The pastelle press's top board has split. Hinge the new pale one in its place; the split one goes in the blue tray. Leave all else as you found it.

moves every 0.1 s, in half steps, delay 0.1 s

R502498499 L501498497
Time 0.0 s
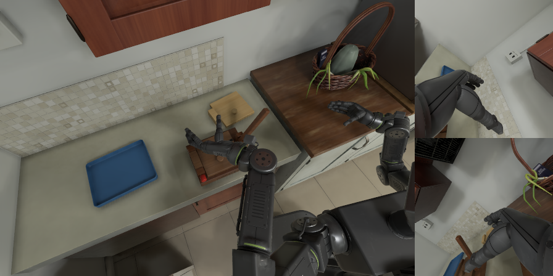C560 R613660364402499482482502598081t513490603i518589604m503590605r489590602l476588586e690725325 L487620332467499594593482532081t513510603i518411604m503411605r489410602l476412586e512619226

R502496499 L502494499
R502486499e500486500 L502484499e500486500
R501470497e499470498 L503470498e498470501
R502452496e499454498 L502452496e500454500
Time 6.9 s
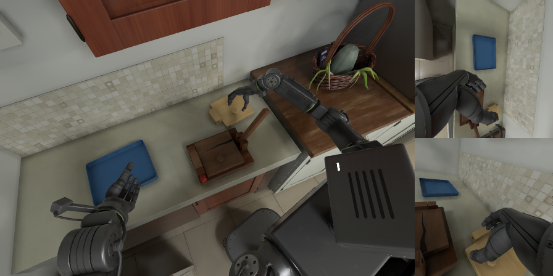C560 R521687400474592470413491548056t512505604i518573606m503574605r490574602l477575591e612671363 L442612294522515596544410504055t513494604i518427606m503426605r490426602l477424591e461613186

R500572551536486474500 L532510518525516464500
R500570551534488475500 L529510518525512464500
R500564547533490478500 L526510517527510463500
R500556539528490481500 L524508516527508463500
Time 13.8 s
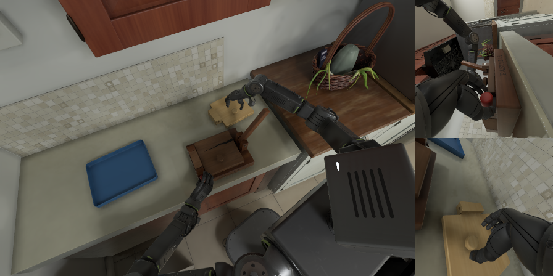C560 R521707416500600500406500535056t512505604i518573606m503574605r490574602l477575591e602671364 L480710320490548587415542467034t513483604i518437605m503435605r490435602l477433591e441649224

hold
hold
Lt500495500i500505500m500505500r500506500l500506500
L503500501t500489500i500511500m500511500r500511500l500512500
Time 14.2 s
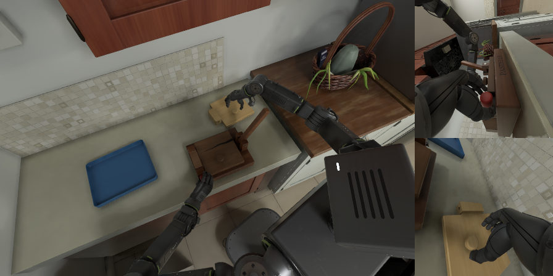C560 R521707416500600500406500535056t512505604i518573606m503574605r490574602l477575591e602671364 L480710320490548587415542467037t513485604i518436605m503436605r490435602l477433591e441649225

Lt500489500m500512500r500512500l500512500
Lt500494501i500511500m500505500r500505500l500505500
Lt500503500i500507499m500504500r500504500l500503500
Li500508499m500500499
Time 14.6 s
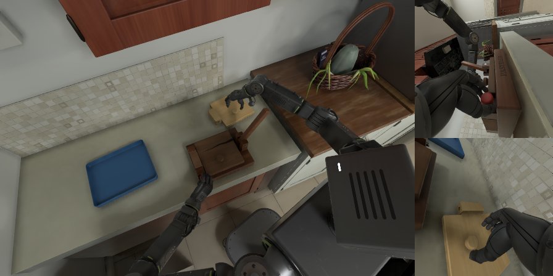C560 R521707416500600500406500535056t512505604i518573606m503574605r490574602l477575591e602671364 L480710320490548587415542467024t512480605i518440606m503446606r490446602l477445592e441649224

Lt501483495i500511497m500505498r500505500l500505500
Lt503468488i499519494m500509496
Lt505459480i499525490m500512495
Li499522491m501512495
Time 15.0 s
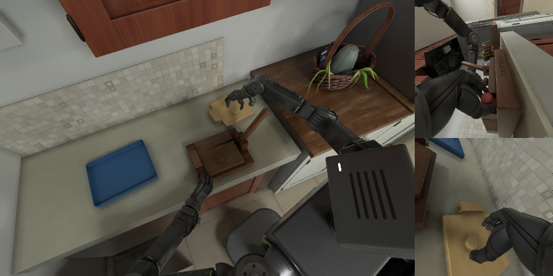C560 R521707416500600500406500535056t512505604i518573606m503574605r490574602l477575591e602671364 L480710320490548587415542468020t512478604i518444606m503447605r490450602l477449592e441649224

L505500492i499519492m501515494r500501500
L510498478
L519498457t505464481m501516493
L527498435t505466483i497517493
